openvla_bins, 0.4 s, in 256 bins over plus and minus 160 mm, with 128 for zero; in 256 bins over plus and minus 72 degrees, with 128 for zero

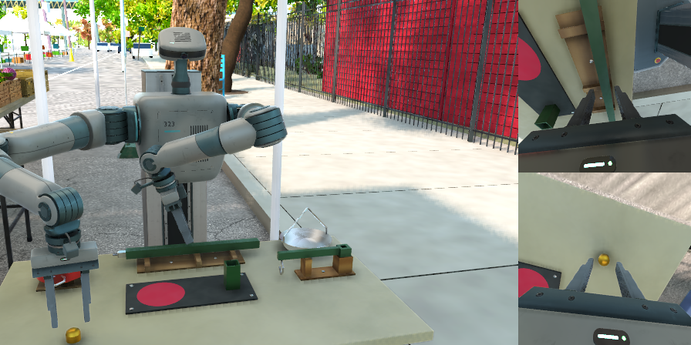R -415 320 1040, -2 97 26, -92 8 -38, 54. L -218 193 1442, 31 89 33, -23 -26 94, 48. Base. Camera 641, 2 -97 -26

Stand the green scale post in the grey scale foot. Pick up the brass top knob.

128 128 128 128 128 128 108 128 128 128 128 128 128 96 128 128 128
